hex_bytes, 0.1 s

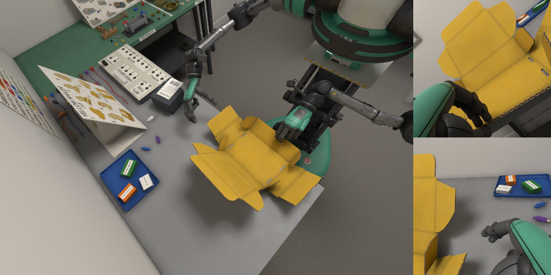R -86 654 488, 50 71 -49, -74 5 -67, 96, tips 15 -12 123, 24 106 124, 6 106 125, -10 40 66, -21 39 59. L 215 722 387, -26 92 -29, 65 39 65, 3, tips 15 -45 123, 23 -62 125, 6 -64 125, -10 -41 62, -21 -40 56. Base. Camera 1559, -10 87 48, 99 12 0

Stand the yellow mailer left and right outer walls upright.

80080080080080080000080181B8048017E88068007E6800800800800800800800800800800800800800FFF8057F37F9800800800800800800800800800800800800800800800
